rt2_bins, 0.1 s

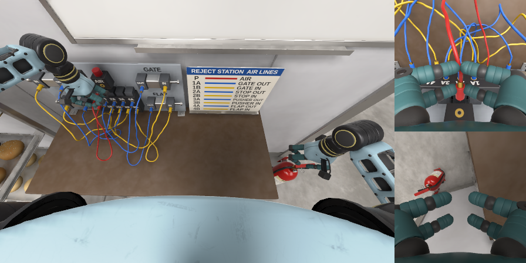R 289 -385 131, 0 0 -100, 29 96 0, 20, tips 19 -18 109, 19 18 109, -19 18 109, -19 -18 109. L 472 401 219, 0 -1 -100, 0 100 -1, 0, tips 19 7 107, 19 -8 107, -19 -11 107, -19 12 107. Base. Head 1 62. Camera 118 2 676, 47 1 -88, 2 -100 0

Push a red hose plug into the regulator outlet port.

0 128 128 128 128 128 128 208 128 128 128 128 128 128 128 128 128 128 128 128 131 128 127 128 128 128 255 128 128 128 128 128 128 128 128 128 128 128 128 128 128 128 128 128
